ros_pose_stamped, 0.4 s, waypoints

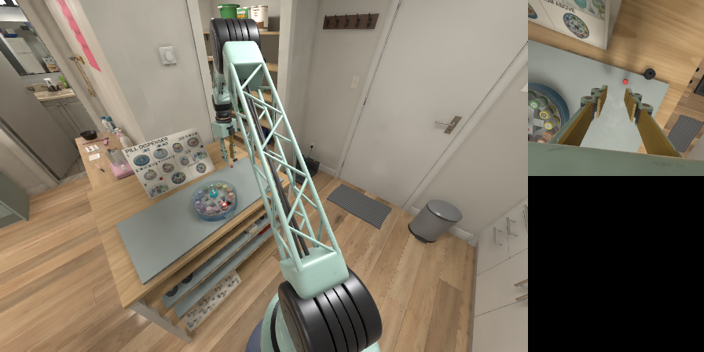R 880 -358 119, -2 1 -100, 19 -98 -2, 45. Base. Camera 41 150 746, 55 -54 -64, -70 -71 0
pose: {position: {x: 0.8802, y: -0.3585, z: 0.1195}, orientation: {x: -0.995, y: -0.095, z: 0.007, w: 0.007}}
gripper: {position: 0.0450}
base: {forward: 0.0000, left: 0.0000, turn_left: 0.000}

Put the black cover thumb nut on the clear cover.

pose: {position: {x: 0.9570, y: -0.4488, z: 0.0781}, orientation: {x: -0.999, y: -0.026, z: 0.026, w: -0.002}}
base: {forward: 0.0000, left: -0.0001, turn_left: 0.000}
